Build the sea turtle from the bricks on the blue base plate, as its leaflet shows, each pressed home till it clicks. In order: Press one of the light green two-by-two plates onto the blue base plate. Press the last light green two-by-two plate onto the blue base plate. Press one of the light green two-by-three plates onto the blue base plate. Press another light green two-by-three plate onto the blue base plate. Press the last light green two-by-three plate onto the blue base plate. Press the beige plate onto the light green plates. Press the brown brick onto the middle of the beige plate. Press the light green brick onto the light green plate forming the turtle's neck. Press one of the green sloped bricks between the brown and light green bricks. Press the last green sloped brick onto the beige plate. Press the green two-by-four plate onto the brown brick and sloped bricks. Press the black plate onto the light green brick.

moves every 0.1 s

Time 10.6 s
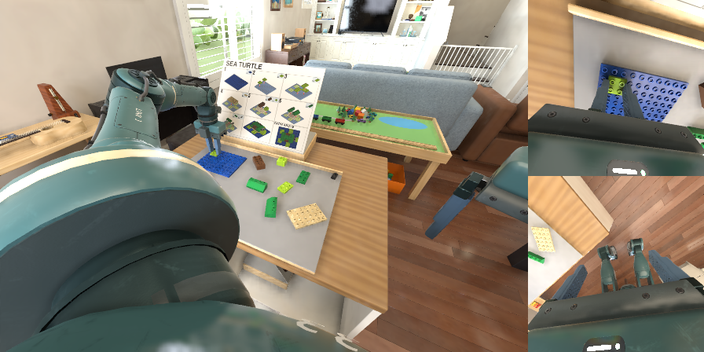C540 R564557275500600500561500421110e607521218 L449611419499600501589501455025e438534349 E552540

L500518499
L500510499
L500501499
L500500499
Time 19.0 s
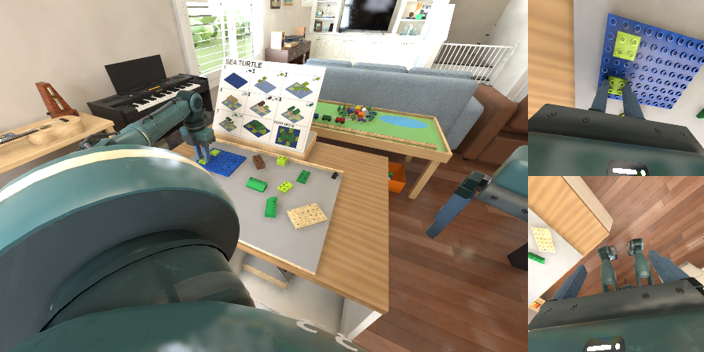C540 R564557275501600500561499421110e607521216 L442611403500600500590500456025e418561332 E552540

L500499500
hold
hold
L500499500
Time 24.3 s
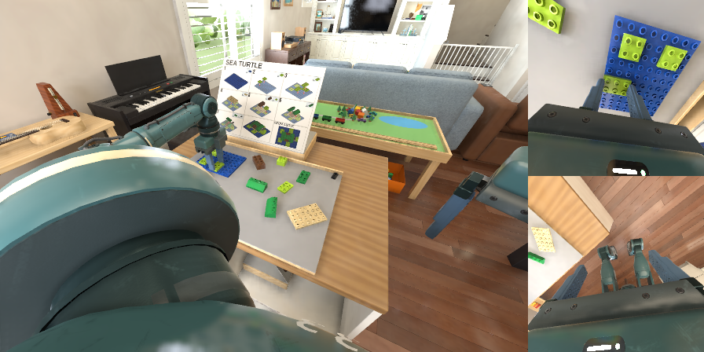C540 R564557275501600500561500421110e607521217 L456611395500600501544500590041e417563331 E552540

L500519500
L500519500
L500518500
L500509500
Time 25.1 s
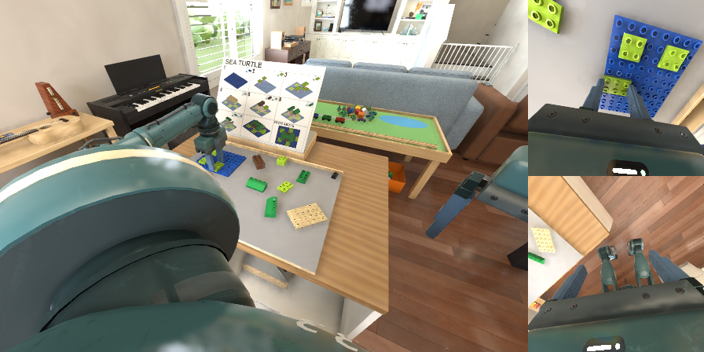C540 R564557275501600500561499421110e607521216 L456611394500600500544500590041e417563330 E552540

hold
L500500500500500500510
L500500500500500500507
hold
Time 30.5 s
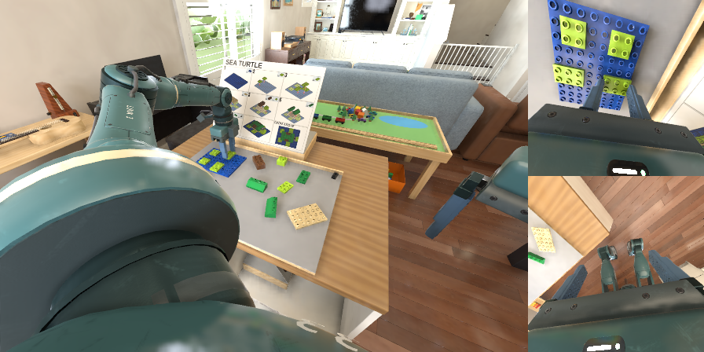C540 R564557275501600500561500421110e607521216 L464610412500600500545500589041e436532347 E552540

L500511500
L500516500
L500518500499500500500
L500519500
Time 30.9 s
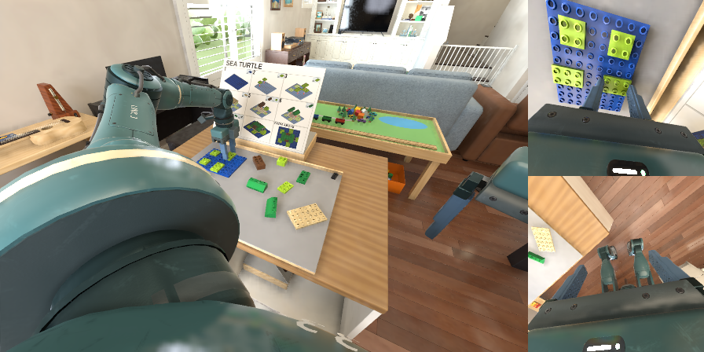C540 R564557275501600500561500421110e607521217 L464611414499600500545500589041e438532349 E552540

L500517500
L499509500
L499501500
L500499500
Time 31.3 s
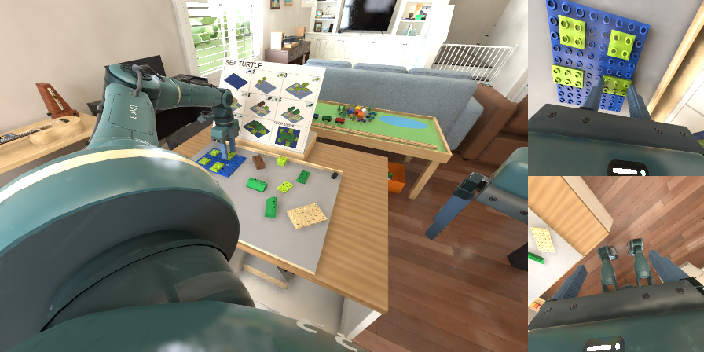C540 R564557275500600500561500421110e607521216 L464611413499600500545500589041e437531347 E552540

hold
hold
L500499500
L500499500500500500510
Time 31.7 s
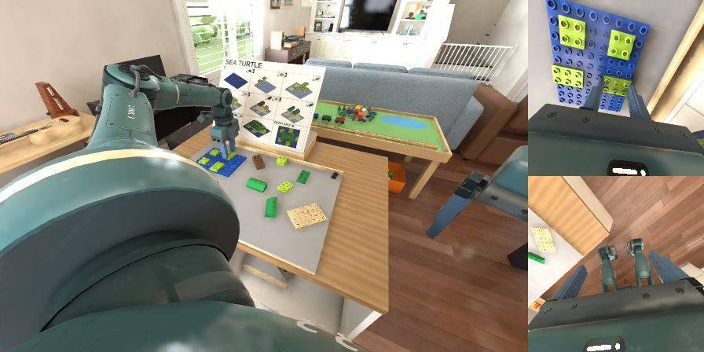C540 R564557275501600500561500421110e607521216 L464611412500600500545500589041e437531347 E552540

L500499500500500500507
hold
hold
L500499499
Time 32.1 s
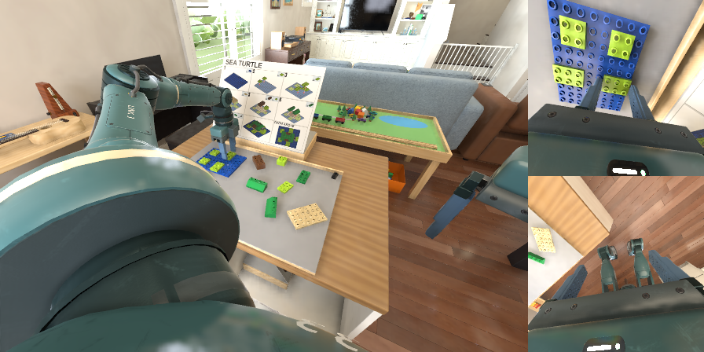C540 R564557275501600500561499421110e607521216 L464610412500600500545500589048e437531347 E552540

L503493497500501500500
L508487493500502500500
L520489483500503500500
L532494473500504500500
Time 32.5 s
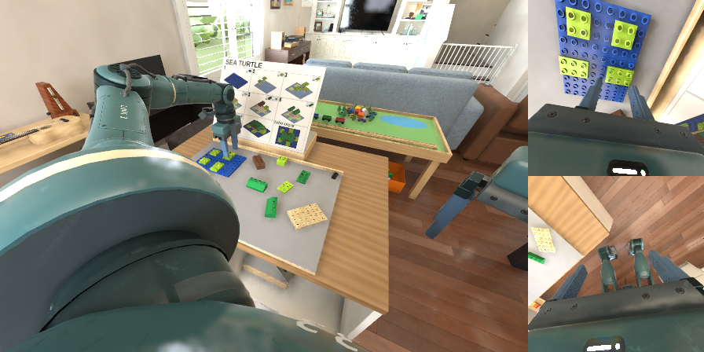C540 R564557275501600500561499421110e607521216 L469607409500600500547500588048e434531345 E552540

L541497466500506500500e495502498
L546499462500507500500e500499500
L547500461500507500500
L547500461499507500500
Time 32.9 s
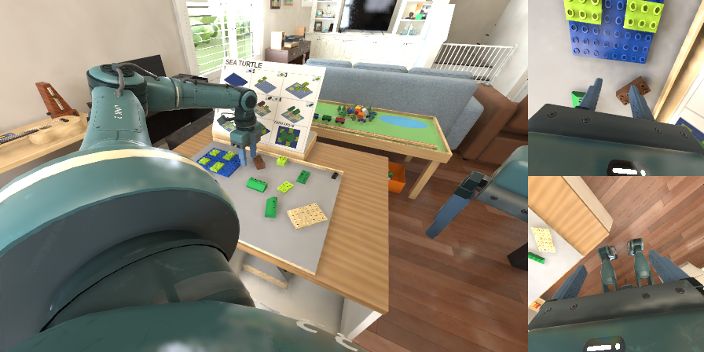C540 R564557275501600500561499421110e607521216 L487606394500600501555499583048e434530345 E552540

L547500460499507500500
L547500460499507500500
L544500463500507500500
L539501468500506500500
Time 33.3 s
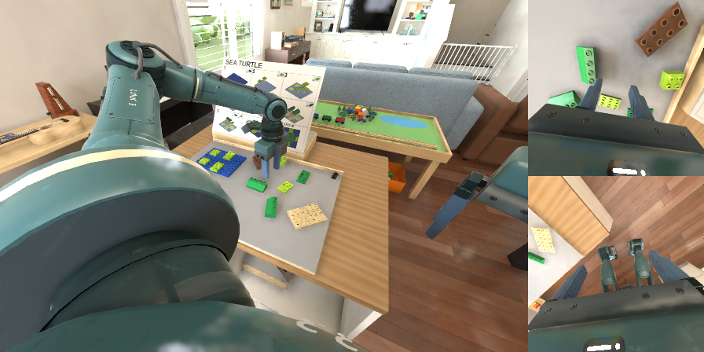C540 R564557275501600500561499421110e607521216 L507606377499600500564500577048e444522348 E552540

L530503475499505500500
L521504483499504499500
L511502491
hold
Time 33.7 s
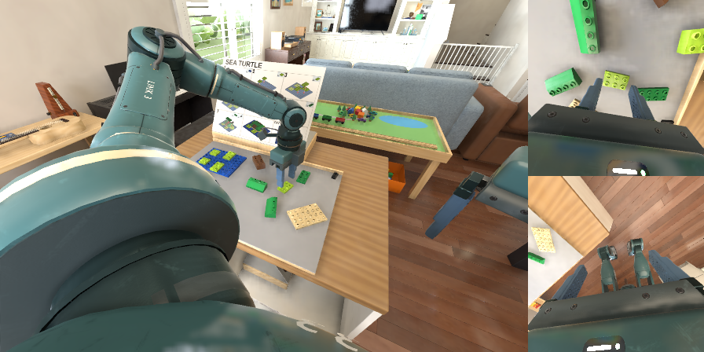C540 R564557275501600500561499421110e607521216 L517607370500600500568500573048e452518349 E552540

L500500500500500500500
hold
L500502501500500500497
L499507501
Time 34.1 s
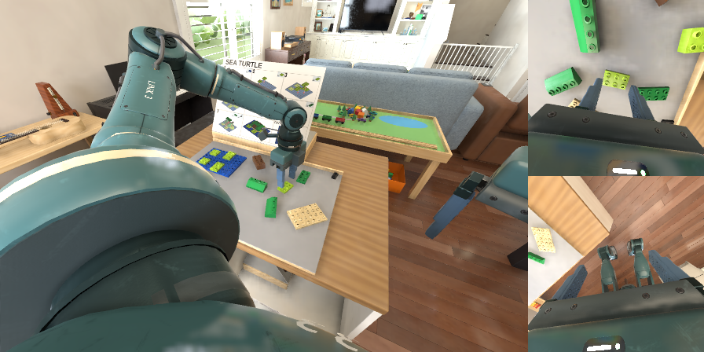C540 R564557275501600500561500421110e607521216 L517608370500600500568500573048e453518349 E552540

L499513501500501500500
L499514501
L500511500
L500506500
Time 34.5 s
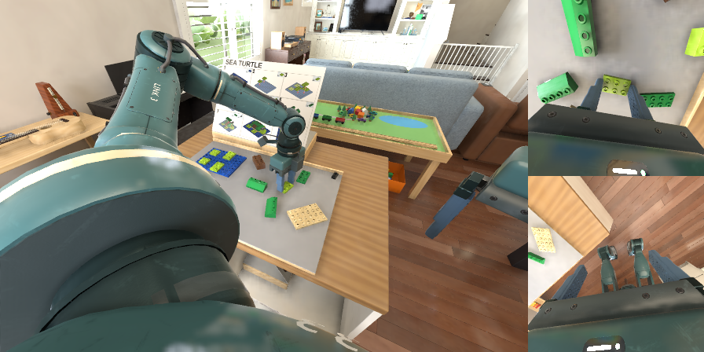C540 R564557275501600500561500421110e607521216 L517612370500600500569500572045e454520350 E552540

hold
hold
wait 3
L500501500500500500489
hold
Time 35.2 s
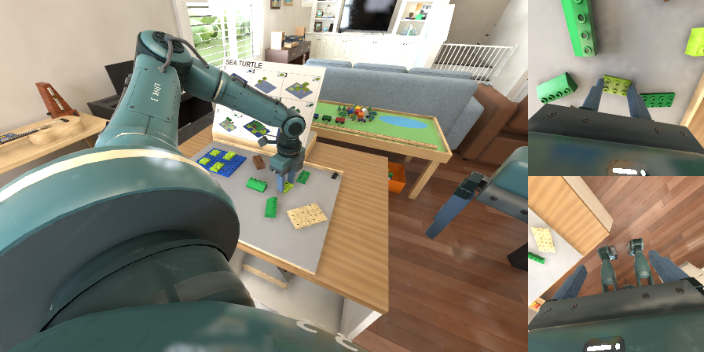C540 R564557275501600500561500421110e607521216 L517612370500600500569500572041e455520350 E552540

hold
hold
L499496500500502500500
L497486501500506500490
L488479508500513500500
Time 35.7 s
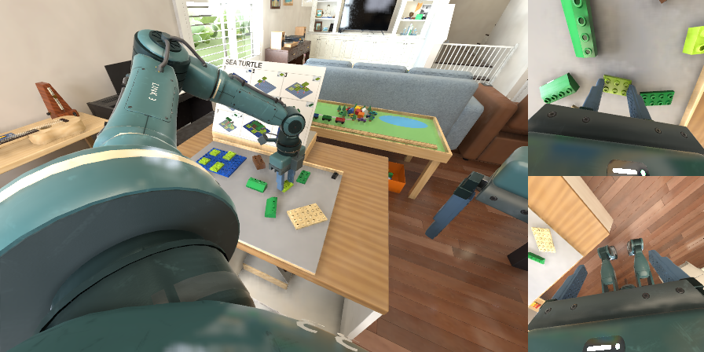C540 R564557275500600500561499421110e607521216 L516610370500600500572500570041e453519350 E552540

L472480517500522500500
L458488526500530500500e456522491
L450495532500535500500
L446499534501538500500
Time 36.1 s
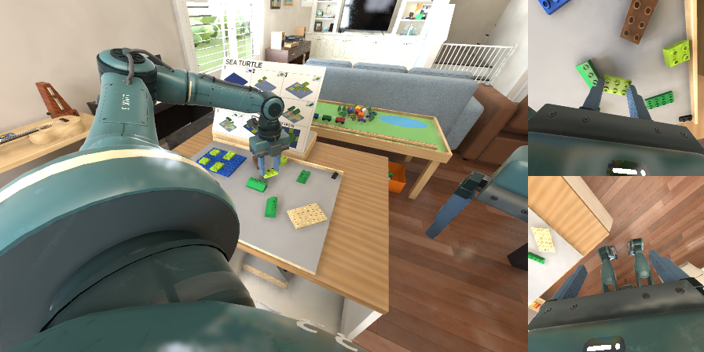C540 R564557275500600500561500421110e607521216 L500604380500600500593500536041e437527346 E552540

L445500534501540500500
L447501533501539500500
L450501532501536501500
L458503527501532501500
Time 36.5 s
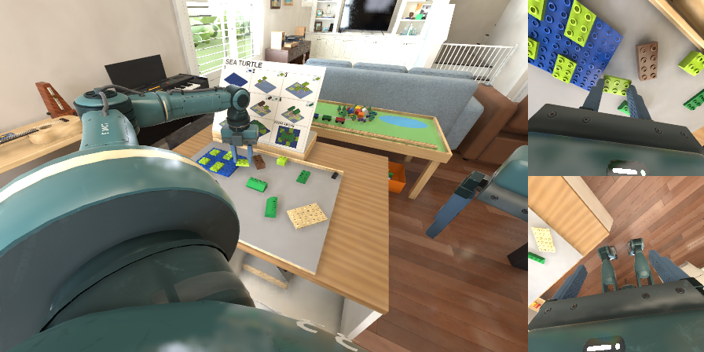C540 R564557275500600500561500421110e607521216 L478604394501600499598499481041e425542341 E552540

L469505520501526501500
L482506512501518500500
L493503505501509500500
hold
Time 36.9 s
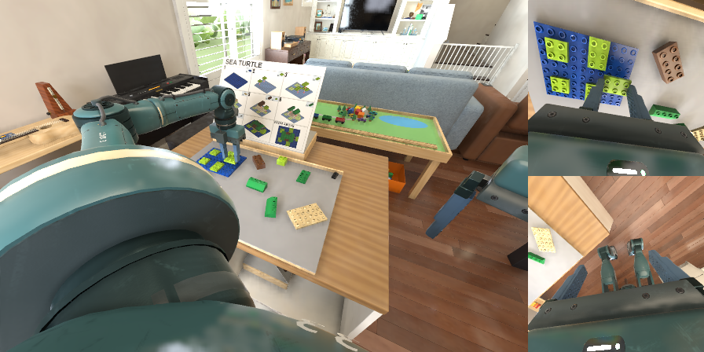C540 R564557275500600500561500421110e607521216 L469606399500600500589500455041e423545340 E552540

L500499500
hold
L500503500
L501508500
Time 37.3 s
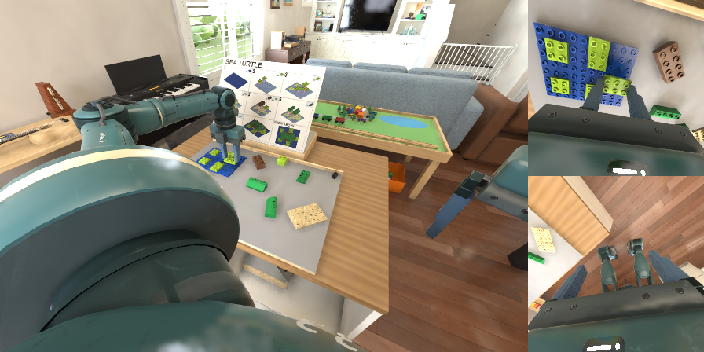C540 R564557275501600500561499421110e607521216 L469607399500600500589500455041e423545340 E552540

L501510500
L501508501
L500505501
L500503500
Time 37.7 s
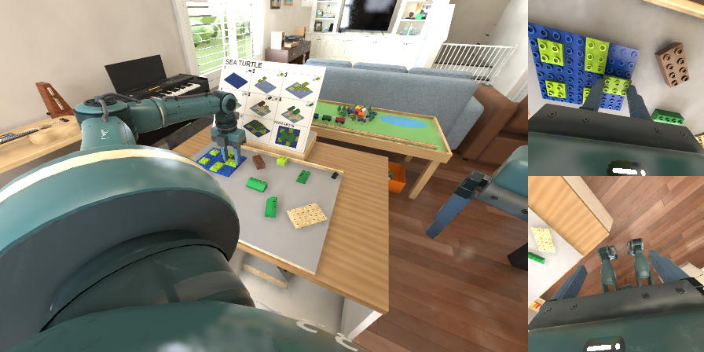C540 R564557275501600500561500421110e607521216 L469610399500600500589500455041e424544340 E552540

hold
hold
L500506500
L500511500
L500516499
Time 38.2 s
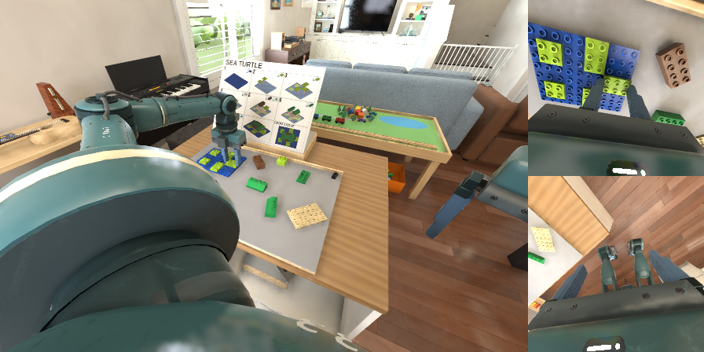C540 R564557275501600500561500421110e607521217 L469611400500600500589500455041e425543341 E552540

L500518499
L500518499
L500517499
L499509499
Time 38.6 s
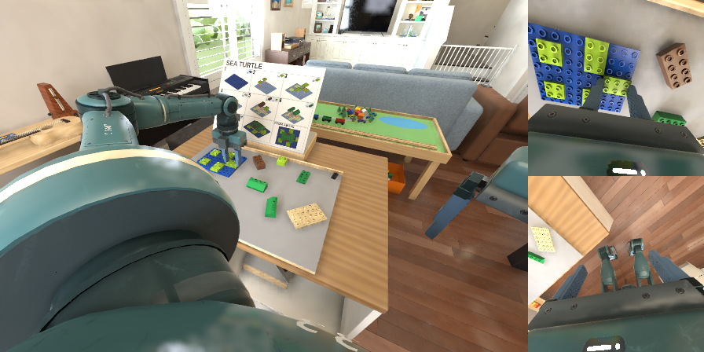C540 R564557275501600500561500421110e607521217 L469611400499600501589501455041e425541342 E552540

L499501499
L500499499
hold
L500499499
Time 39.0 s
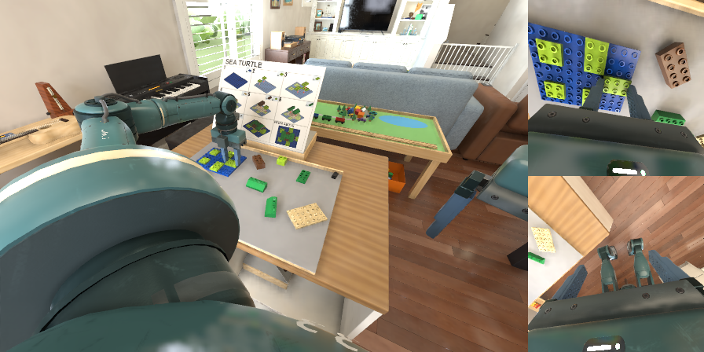C540 R564557275500600500561500421110e607521216 L469610399500600500589500455041e424544340 E552540

hold
hold
L500500500500500500520
hold
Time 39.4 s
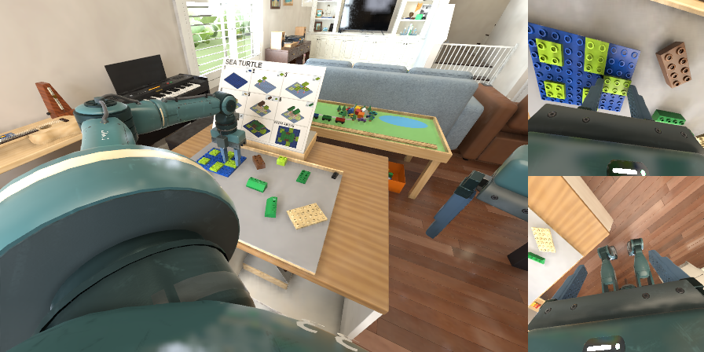C540 R564557275501600500561500421110e607521216 L469610399500600500589500455048e424544340 E552540

hold
hold
L501498500
L503492497500501500500
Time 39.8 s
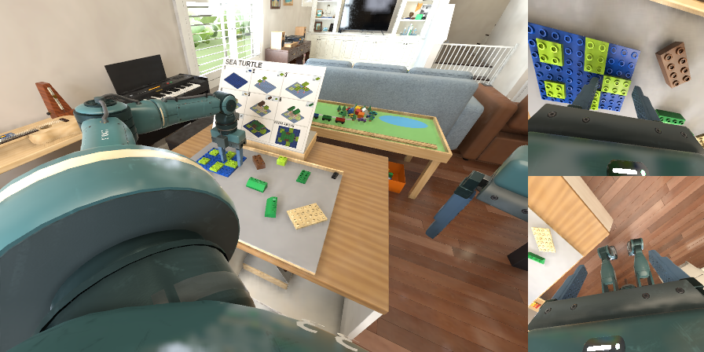C540 R564557275501600500561499421110e607521216 L469610399500600500589500455061e424544340 E552540

L508486492500503500500
L520488481500507500500
L532494469500510500500
L539498461500512500500
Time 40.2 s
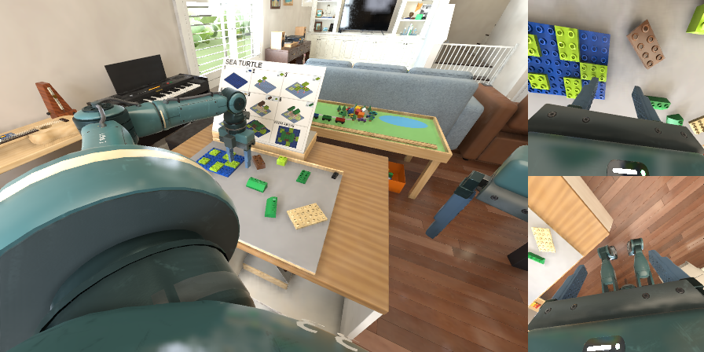C540 R564557275501600500561499421110e607521216 L479606389500600500584500445061e423546340 E552540

L543500456500514500500
L545500455500516500500e514469511
L545500455499517500500e523462513
L545501455499518500500
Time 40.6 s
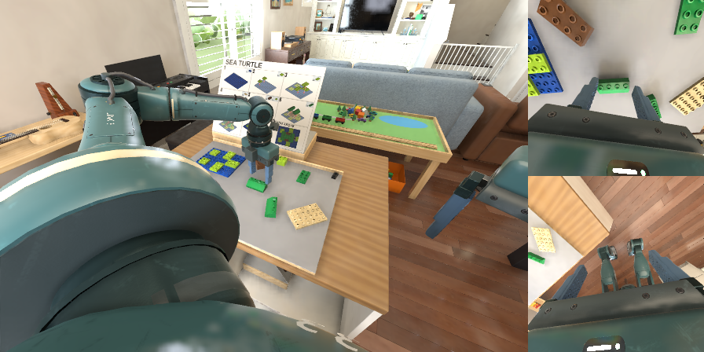C540 R564557275501600500561499421110e607521216 L498606371499600501568501427061e429535343 E552540

L545501455499518500500
L545501454499517500500
L545501455499517499500
L543500458499516499500
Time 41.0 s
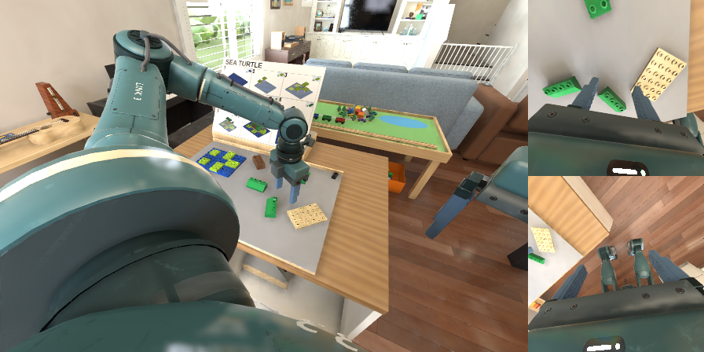C540 R564557275501600500561499421110e607521216 L517606352500600500547501412061e447519348 E552540

L538501462500514500500
L530502470500511500500
L522504479499509499500
L511503490499505499500
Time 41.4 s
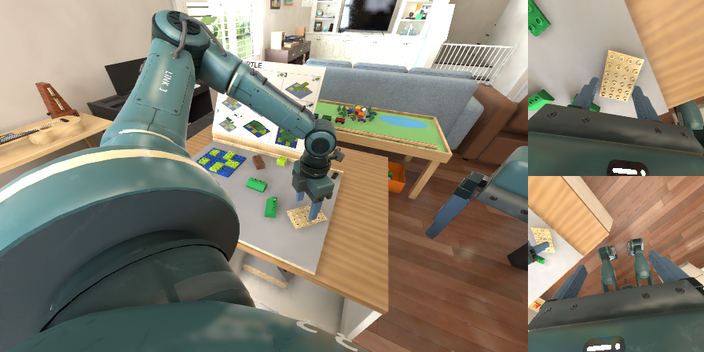C540 R564557275501600500561499421110e607521216 L529607341500600500533500406061e464513349 E552540

L504501497
hold
hold
L501507500500501500500
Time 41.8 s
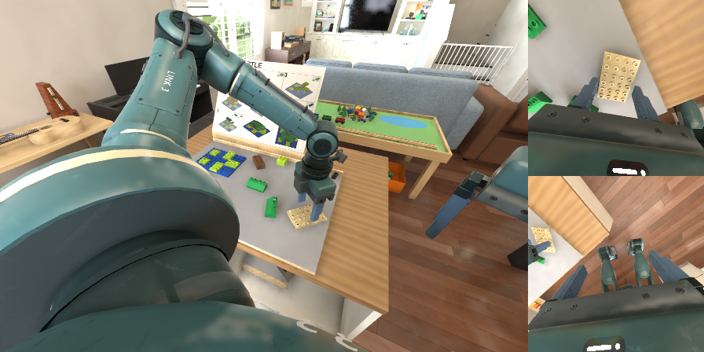C540 R564557275501600500561500421110e607521216 L529607340500600500533500406061e465513349 E552540

L501513499
L501514499500501500500
L500511500
hold
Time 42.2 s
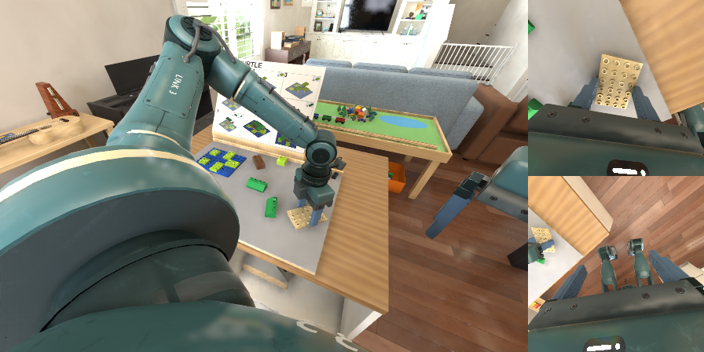C540 R564557275501600500561500421110e607521216 L530612340500600500531500405061e468515350 E552540

L500502500
hold
hold
L500501500500500500489
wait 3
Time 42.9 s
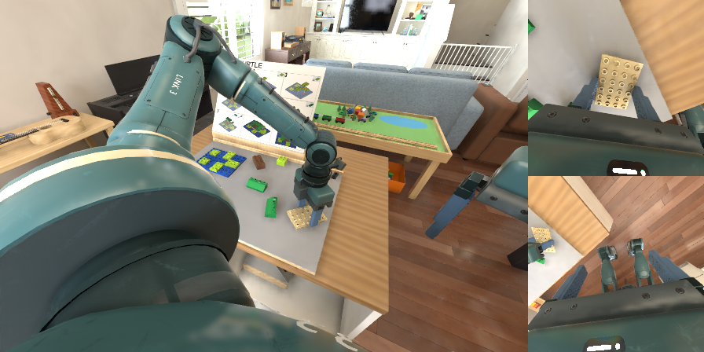C540 R564557275501600500561500421110e607521216 L530612340500600501532501405061e468515350 E552540

hold
hold
hold
hold
L499496500499498500490e494502501
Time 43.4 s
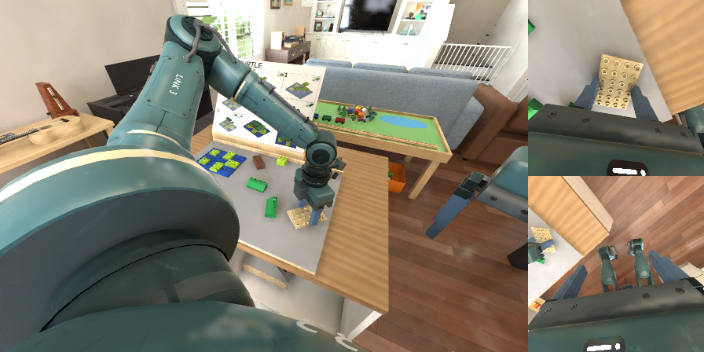C540 R564557275501600500561500421110e607521216 L530612340500600501532501405057e468515350 E552540

L498486501499494500500
L491480508500488500500
L480481518500481500500
L470487527500475500500
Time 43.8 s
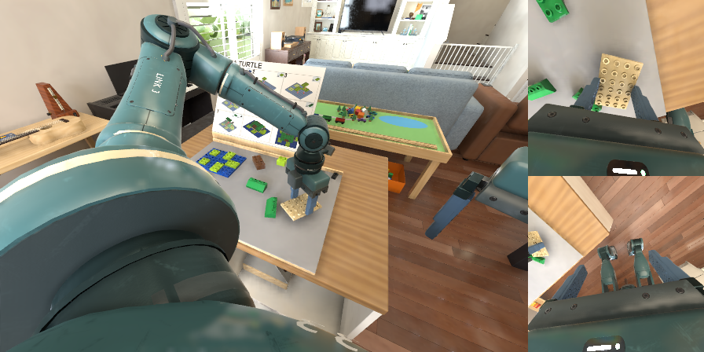C540 R564558275500600500561500421110e607521216 L524605345500600500551500414057e459515349 E552540

L462494535500470500500
L458499538500466501500
L457500539500463501500e452531491
L457500539500461501500e456537489
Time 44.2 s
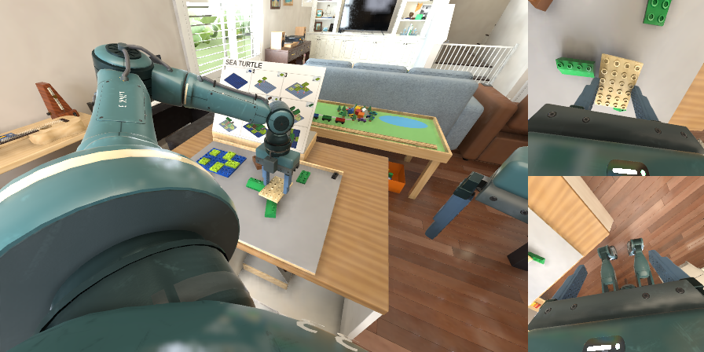C540 R564557275500600500561500421110e607521216 L506604361500600499587499451057e438523346 E552540

L457500539500459501500
L458500540501458501500
L458500539501458501500
L457500539500458501500e482547485
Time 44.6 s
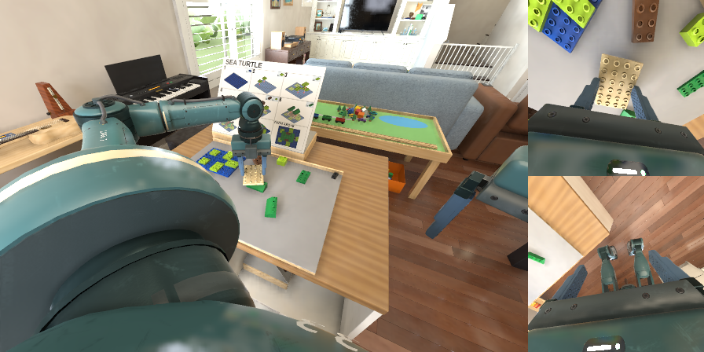C540 R564557275500600500561500421110e607521216 L488604377501600499599499510057e424544340 E552540

L456500540500458501500e490530489
L455500541500459501500
L456499541501461501500
L458499539501465501500
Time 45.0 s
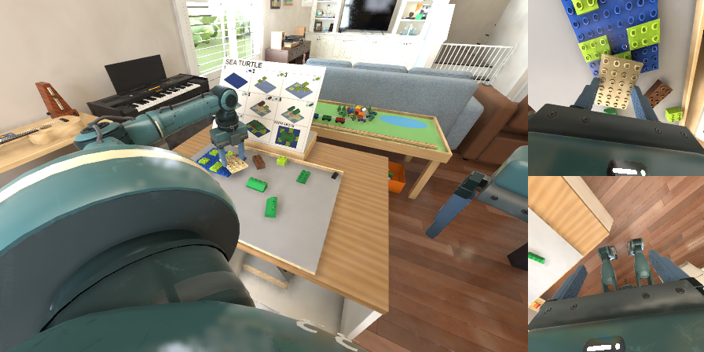C540 R564557275500600500561500421110e607521216 L470604394501600499577500563057e421554337 E552540

L462499536500468501500
L469500530501472501500
L477502523501477501500
L486503514501484500500
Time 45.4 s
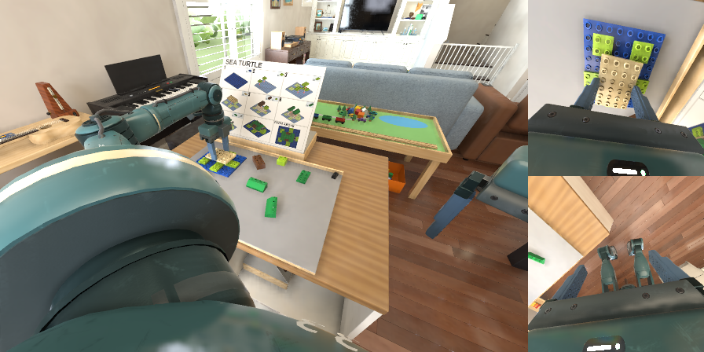C540 R564557275501600500561500421110e607521216 L458605404500600499548501588057e422551338 E552540

hold
L498500501
hold
L500500500
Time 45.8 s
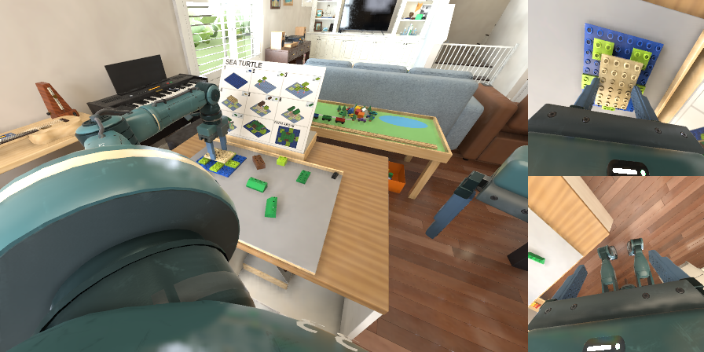C540 R564557275501600500561499421110e607521216 L457605405500600500545500589057e422551338 E552540

L500502500
L499505500
L499508499
L500508499e499496500
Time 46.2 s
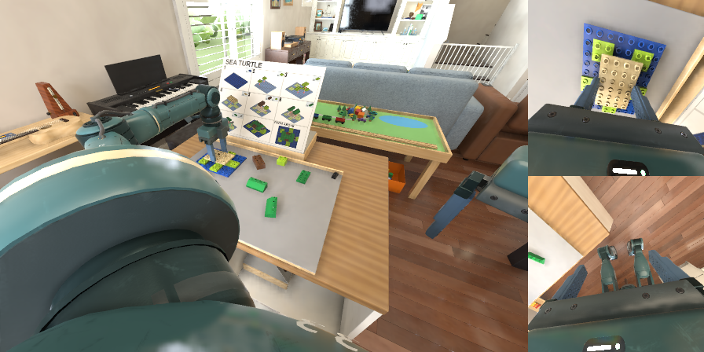C540 R564557275501600500561499421110e607521216 L456608405500600500545500589057e422552338 E552540

L500505500e500496501
hold
hold
L500506500
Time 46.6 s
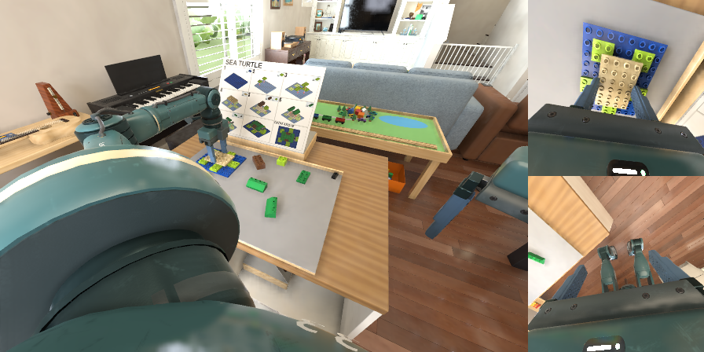C540 R564557275501600500561500421110e607521216 L456609405500600500545500589057e422551338 E552540

L500511500
L500516500
L500520500
L500519500
